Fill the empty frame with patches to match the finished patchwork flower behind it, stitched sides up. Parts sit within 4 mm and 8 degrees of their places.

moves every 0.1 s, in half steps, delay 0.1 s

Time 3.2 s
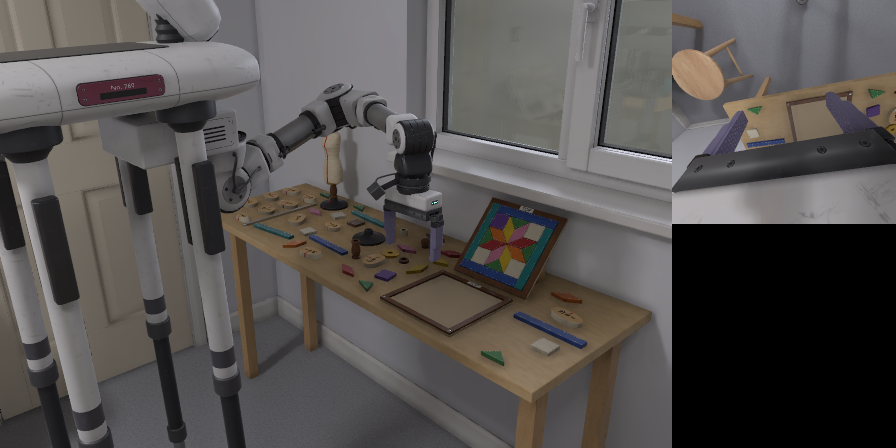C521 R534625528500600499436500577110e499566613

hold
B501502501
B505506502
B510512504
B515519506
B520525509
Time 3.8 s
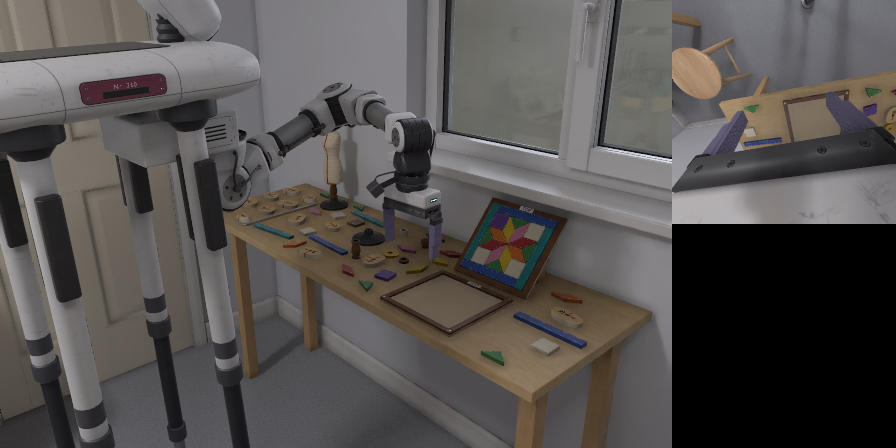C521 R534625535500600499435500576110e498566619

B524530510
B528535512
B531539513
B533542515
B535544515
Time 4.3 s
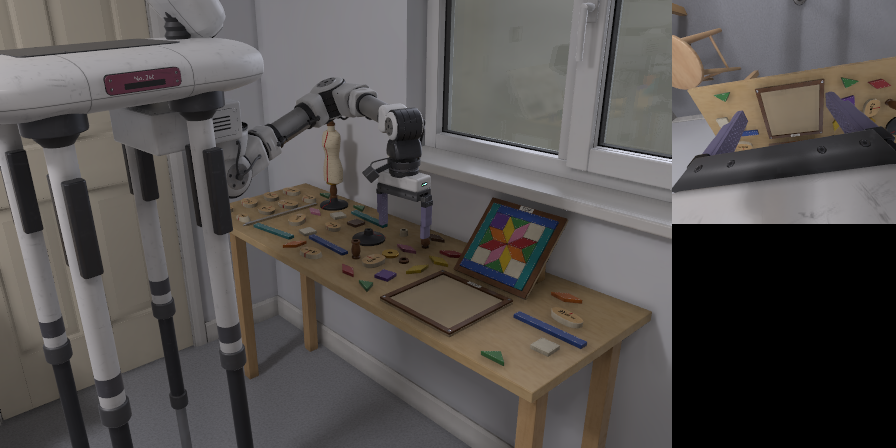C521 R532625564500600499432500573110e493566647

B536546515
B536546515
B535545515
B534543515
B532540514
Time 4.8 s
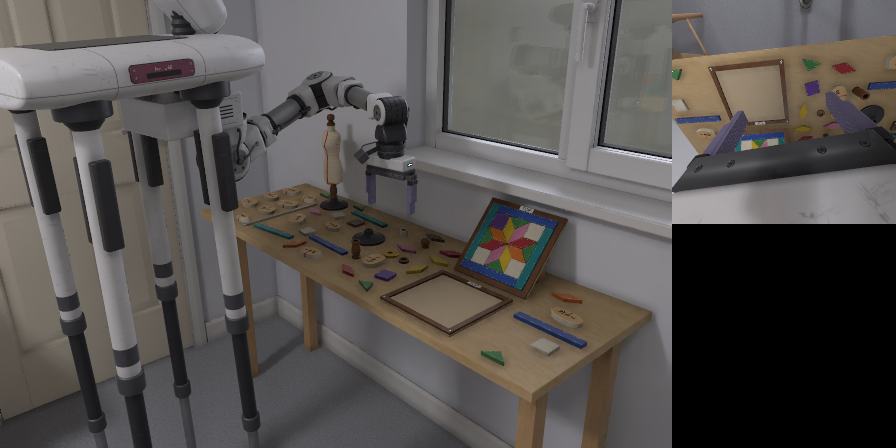C521 R528625600500600499428500570110e485566681

B529537513
B525533511
B521528509
B517521507
B513515506
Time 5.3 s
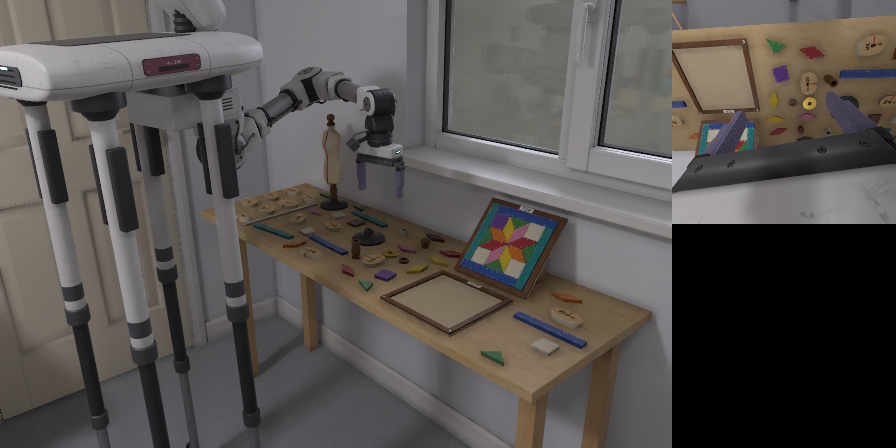C521 R524625625500600499426501567110e478566704

B508509504
hold
hold
hold
hold
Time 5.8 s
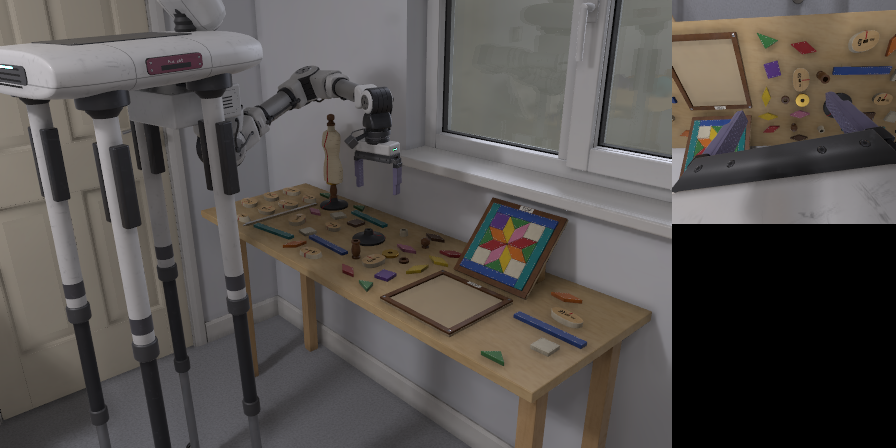C521 R524625629500600499425500567110e477566708

hold
hold
hold
R494510508500494500500
R483524520500484500500
R466550545500464500500
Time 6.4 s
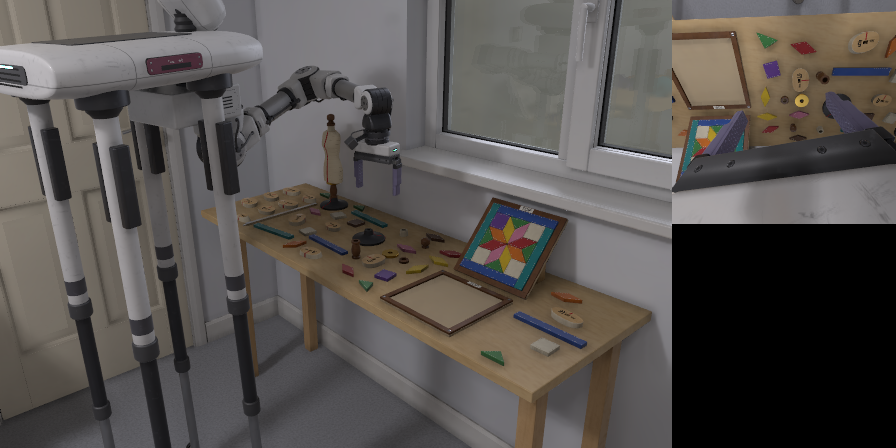C521 R522627631500600499422500563110e476566709

R450574568500446500460
R430590593500424500460
R416596610500410500460
R408598621500402500460
R408600621500402500460
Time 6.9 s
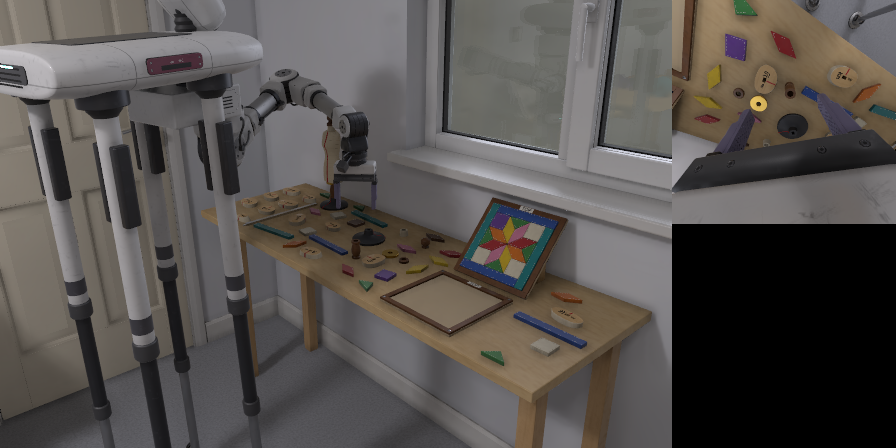C521 R505649654500600500400500503074e452570725

R416600612500408500463
R428598596500420500500
R445592571500440500500
R464584548500460500500
R483562525500478500500
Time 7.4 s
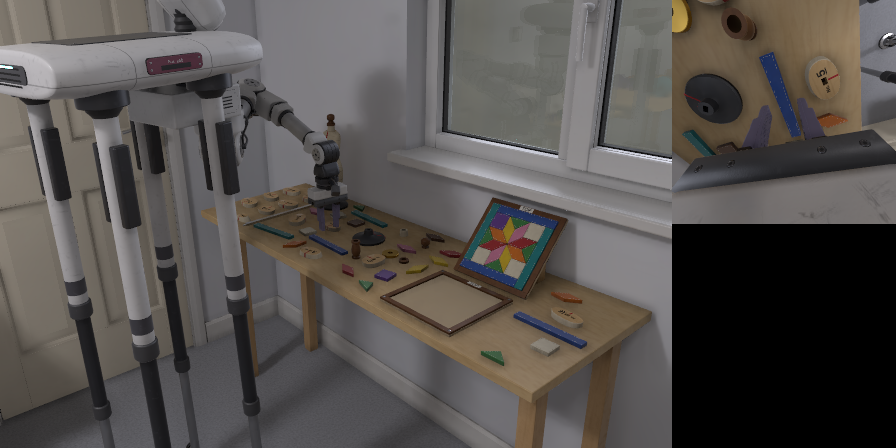C521 R488673676500600500417500444037e427579733

R494540508
R500518500
hold
hold
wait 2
R501508508
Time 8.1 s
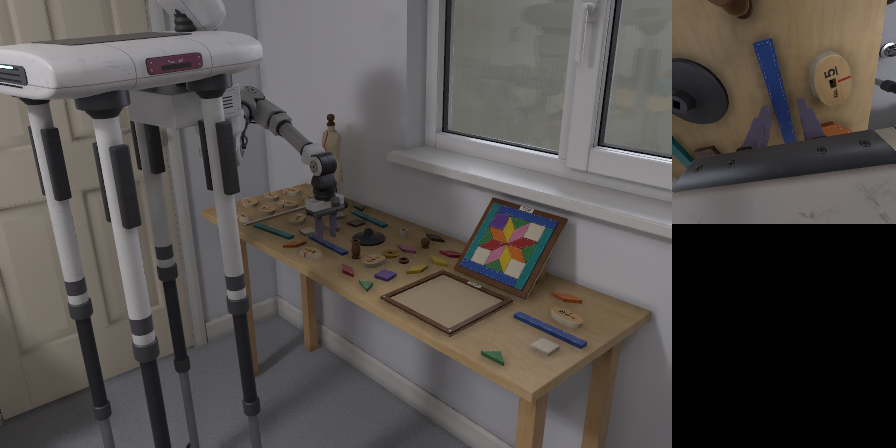C521 R487679677500600500419500441037e427582734

R502518514
R502524514
R503524507
R502518504
R502510501
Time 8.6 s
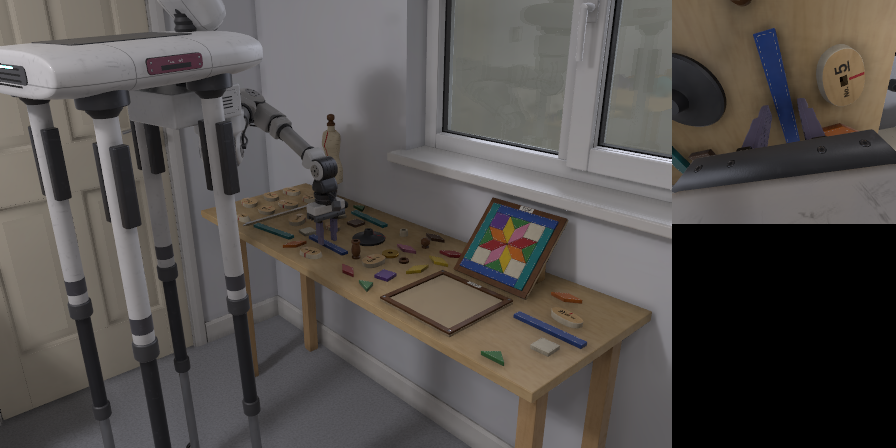C521 R487684679500600500419500441037e427585734

R500504500
hold
R500500500
R500500500500500500482
hold
hold
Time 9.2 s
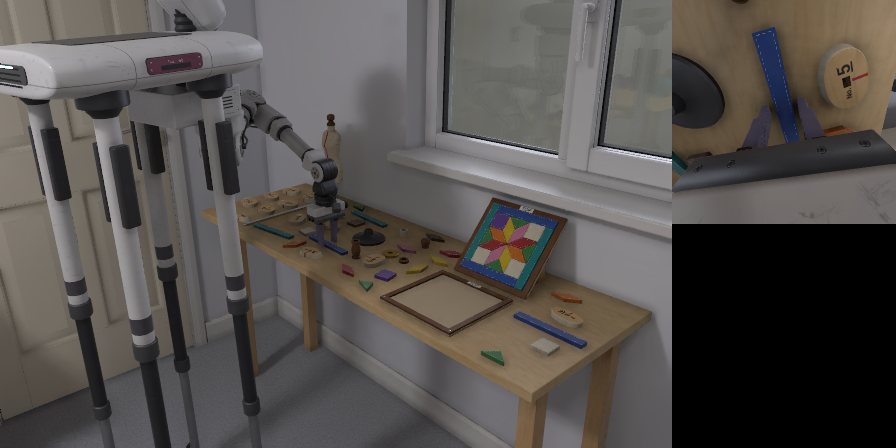C521 R487684679500600500419500441033e427585735

hold
hold
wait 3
R500486500
R501472498
R505450493
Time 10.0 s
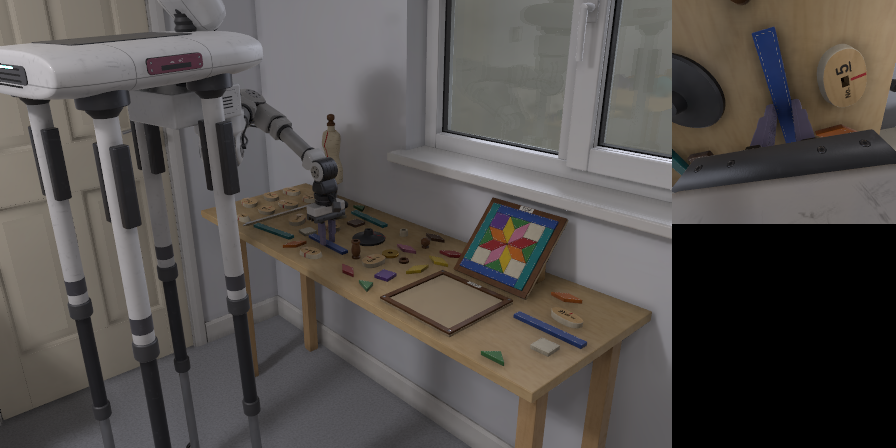C521 R488682679500600500419500441022e427584734

R509436480
R522428454502500501500
R536428425
R551438396
R562452377
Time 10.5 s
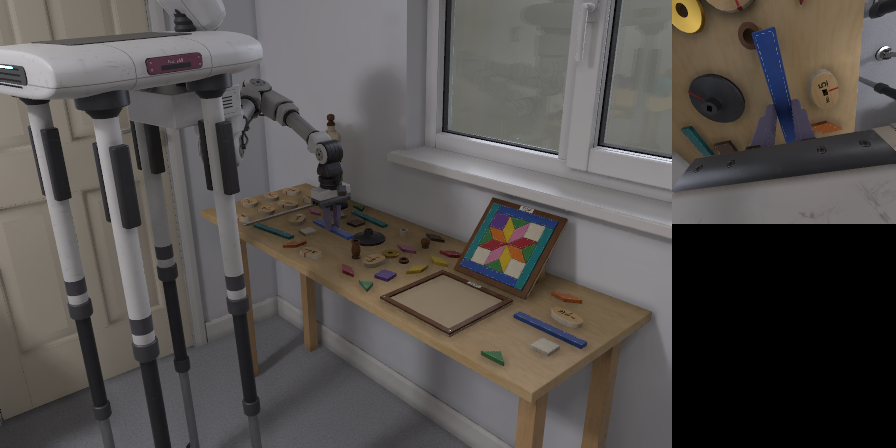C521 R495665665500600501419500441022e440576731

R568474365
R570494361498498499500
R570510359
R569516360498498499500
R569522360
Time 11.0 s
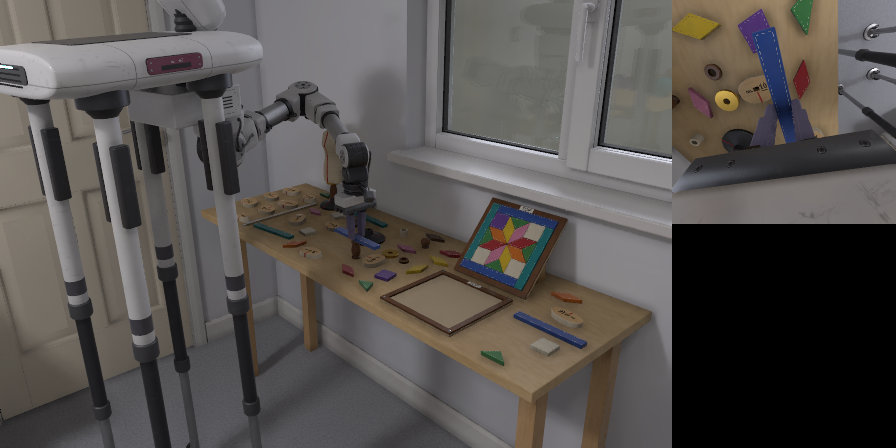C521 R512663631500600500420500440022e479579711

R570526361500498500500
R572528360
R572528360
R570528361
R570528366
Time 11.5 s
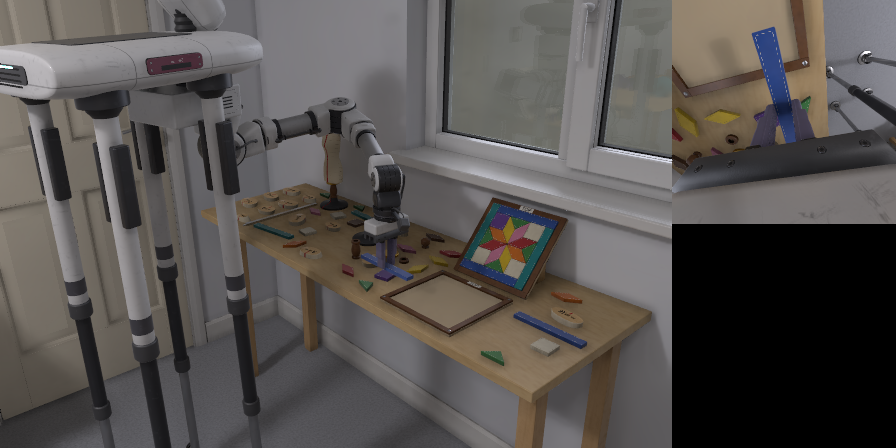C521 R530669595499600501420500440022e503588679

R565528377498498499500
R556528395
R543526425
R529524452
R516518477
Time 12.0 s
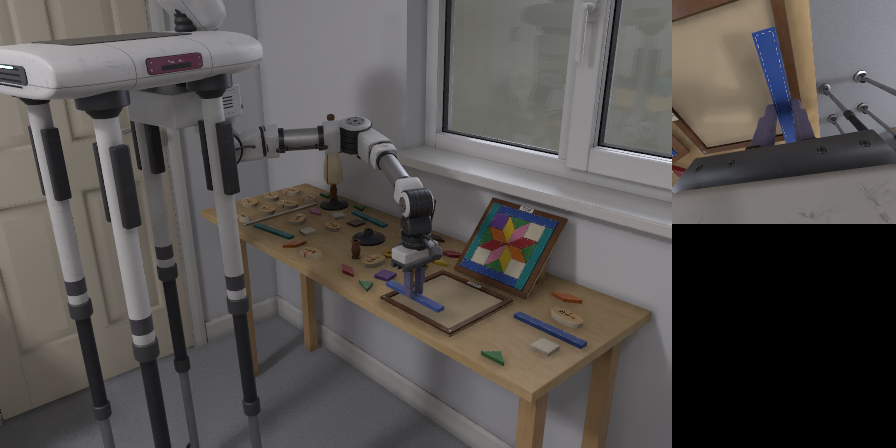C521 R542675572500600500421500439022e510595654

R507512493
R503504502500500500500
hold
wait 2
R500500500
hold
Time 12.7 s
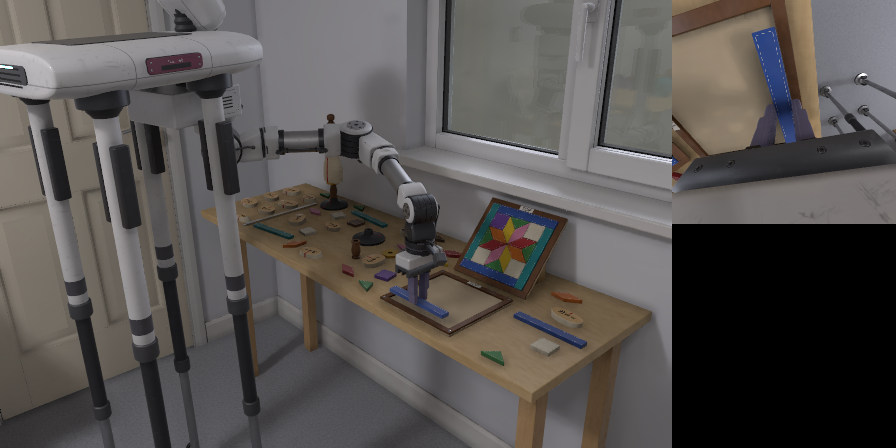C521 R543677571500600500421500439022e510596653

hold
R499506502
R499512504
R499516504
R500516503
R500516503
R499514502
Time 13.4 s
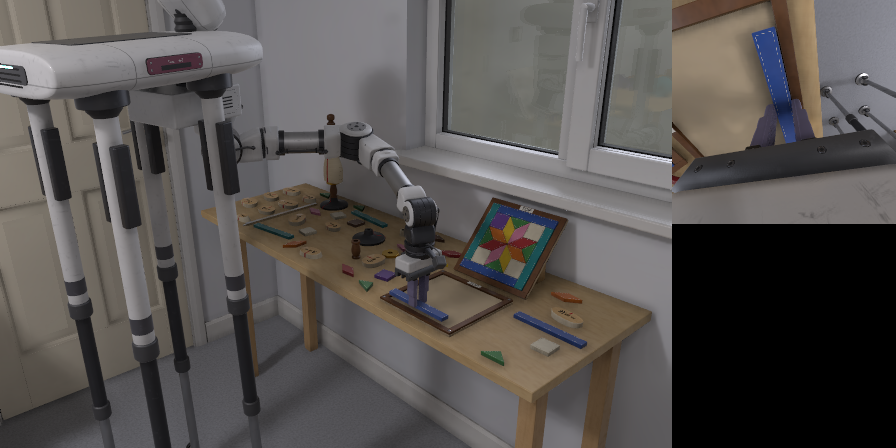C521 R543680571500600500421500439022e510598653

R499510502498500499500
R498506499
R497502500
hold
hold
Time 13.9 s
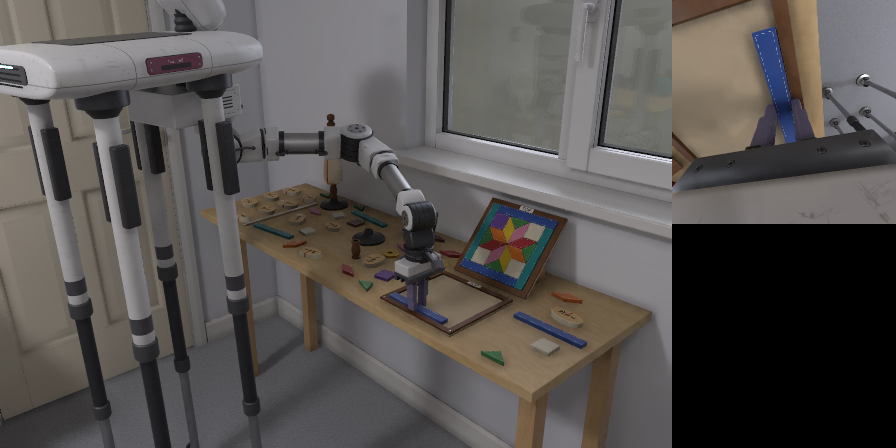C521 R543682572500600499421500439022e510599653

hold
R500500500500500500510
R498500499500500500505
hold
hold
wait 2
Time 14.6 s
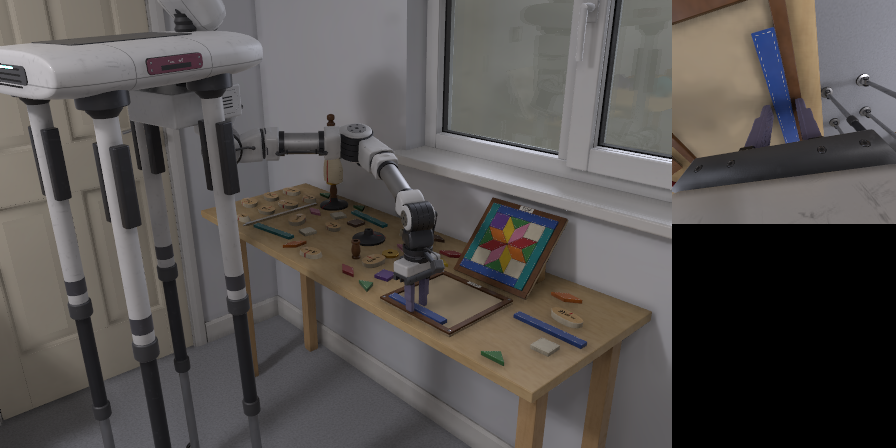C521 R542682572500600500421500439027e510599653

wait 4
R502490501
R500476503
R502458511
R502448528500500500510
R504450561
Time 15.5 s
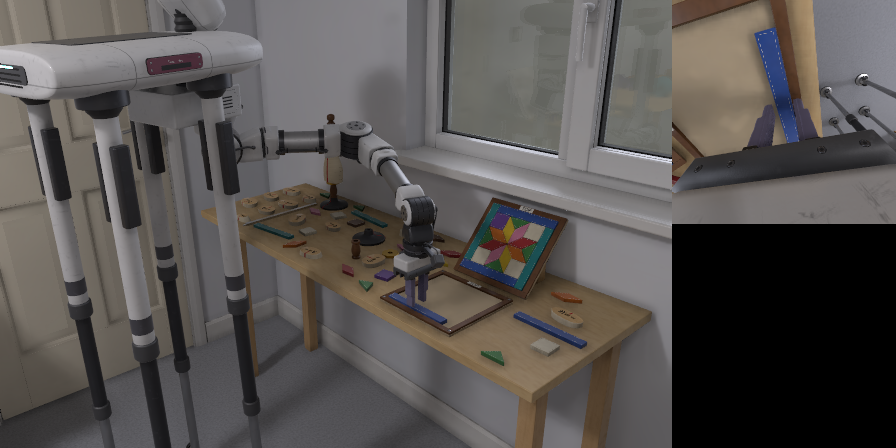C521 R543676573500600499421500439027e509595656

R502462594500498500500
R501478628
R496492649502496501500
R489500658502496501500
R481500655
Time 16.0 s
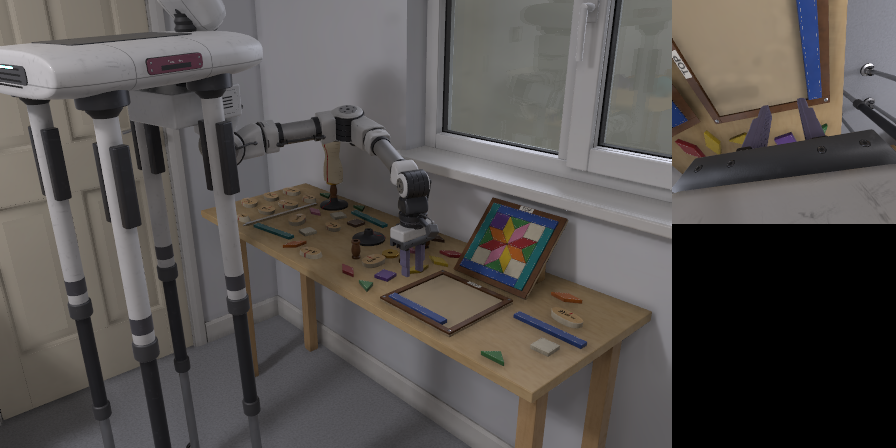C521 R542669601500600500422500437037e501589684

R475500651500496500500
R467500645
R457500641500496500500
R451498636502496501500
R444498629
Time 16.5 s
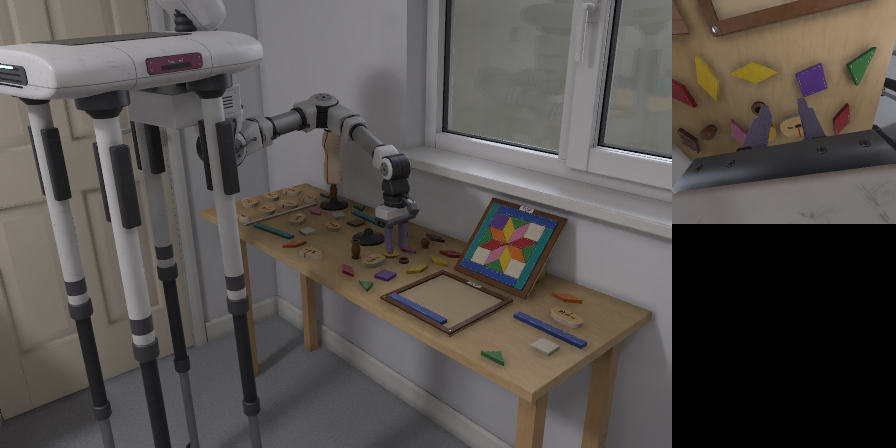C521 R533669638501600499424500435037e479584712

R437500624502496501500
R429500619
R421500616500496500500
R413500607
R406500603502496501500
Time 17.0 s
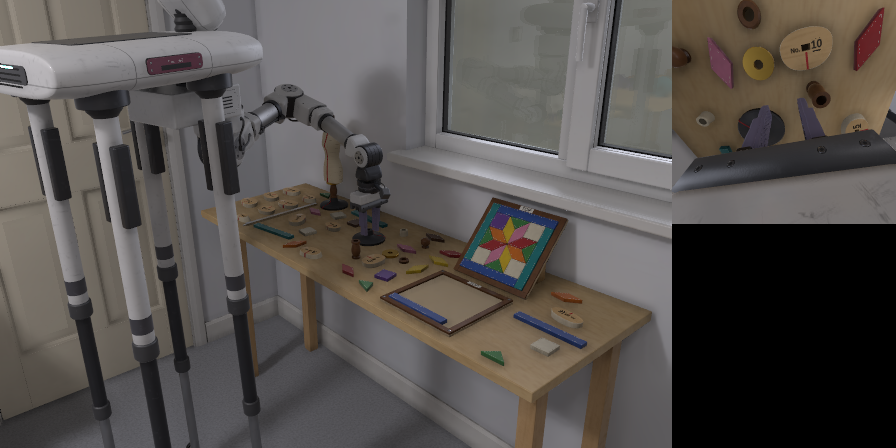C521 R515669669501600500426500433037e449579729

R398500597502496501500
R391500592
R382500588499496502500
R377500582499496502500
R367500578502496501500
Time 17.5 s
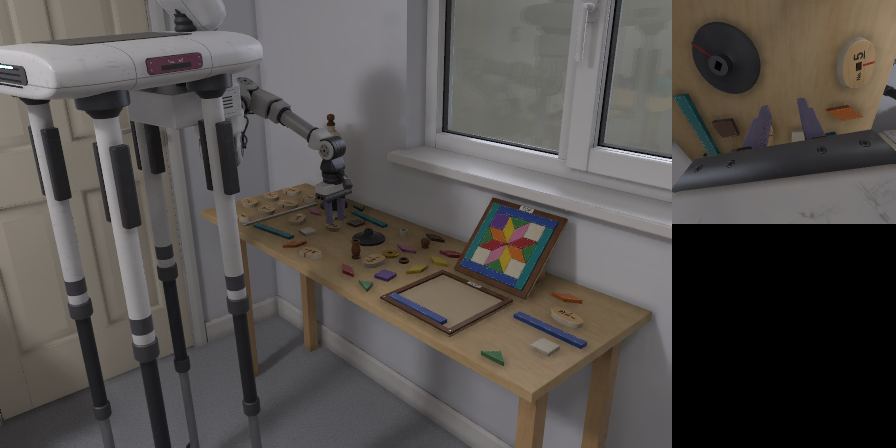C521 R488669692500600500428500431037e411573732

R362502572502496501500
R359508565e324492440
R364516558500496500500e328522428
R383536545e365534435
R408552531e412528451
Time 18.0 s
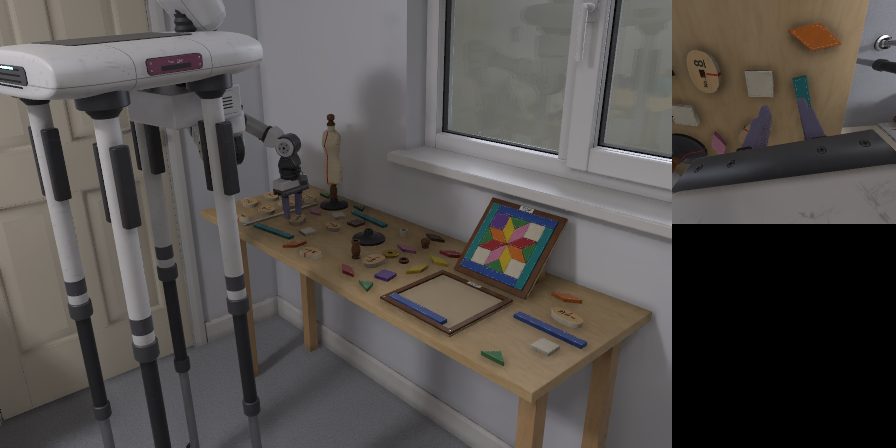C521 R453672708501600500430501429037e369573717

R444550517500498503500
R471534509
R490516503
R496506502500500500500
R500500500
